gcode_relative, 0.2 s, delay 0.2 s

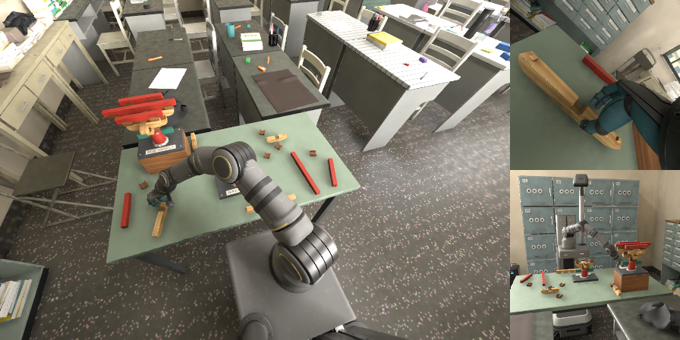R 447 418 39, 0 0 -100, 26 97 0, 33, tips 13 18 104, 18 62 105, 4 64 105. Base. Head -17 55. Camera 9 138 766, 55 -17 -82, -30 -96 0

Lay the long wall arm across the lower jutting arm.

G91 G1 X0.0 Y0.0 Z0.0 A0.0 B0.0 C0.0 S35.4
M100 (middle) 0.3 1.1 0.0
